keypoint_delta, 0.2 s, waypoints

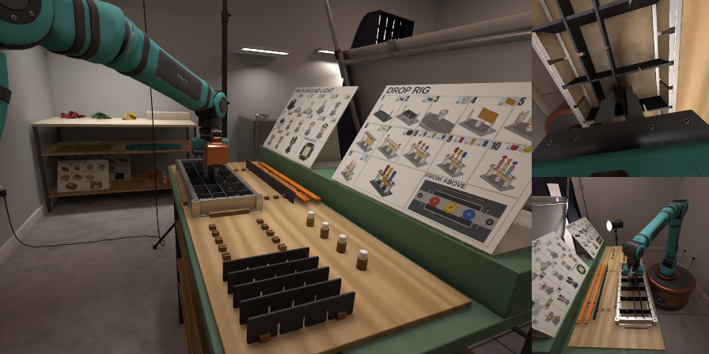R -166 253 870, 0 100 0, 93 0 37, 20. Camera 299, 1 27 96, 100 -5 0

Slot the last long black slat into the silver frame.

R500499500501500500500500501
